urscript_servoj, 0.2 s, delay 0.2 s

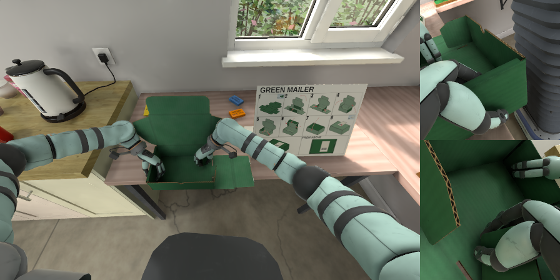R joints 55 13 -51 70 99 -85 -34, 447 57 834, 5 -4 -100, -30 95 -6, 8, tips 14 31 103, 18 53 104, 4 49 104. L joints 56 64 -78 85 154 -81 -43, 362 247 845, -51 -1 -86, -3 100 0, 12, tips 15 -26 103, 19 -50 104, 4 -50 103. Torso joints 283. Base. Head 4 46. Camera 112 8 1406, 63 5 -78, 7 -100 0
servoj([0.9645, 0.2332, -0.8821, 1.2157, 1.7205, -1.4771, -0.5954]) # right
rq_move(231) # right
set_thumb([0.014, 0.031, 0.103]) # right
set_index([0.018, 0.053, 0.104]) # right
set_middle([0.004, 0.049, 0.104]) # right
servoj([0.9790, 1.1119, -1.3572, 1.4785, 2.6874, -1.4219, -0.7441]) # left
rq_move(218) # left
set_thumb([0.015, -0.026, 0.103]) # left
set_index([0.019, -0.050, 0.104]) # left
set_middle([0.004, -0.050, 0.103]) # left
set_torso([0.283])
set_base([0.000, 0.000, 0.0000])
set_head([0.0730, 0.8069])

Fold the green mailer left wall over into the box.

servoj([0.9611, 0.2274, -0.8855, 1.1903, 1.7048, -1.4698, -0.6148]) # right
rq_move(223) # right
set_thumb([0.013, 0.029, 0.103]) # right
set_index([0.018, 0.054, 0.105]) # right
set_middle([0.004, 0.050, 0.105]) # right
servoj([0.9805, 1.1081, -1.3596, 1.4724, 2.6955, -1.4304, -0.7399]) # left
rq_move(201) # left
set_thumb([0.012, -0.024, 0.105]) # left
set_index([0.018, -0.054, 0.105]) # left
set_middle([0.004, -0.054, 0.105]) # left
set_base([0.000, 0.000, 0.0002])
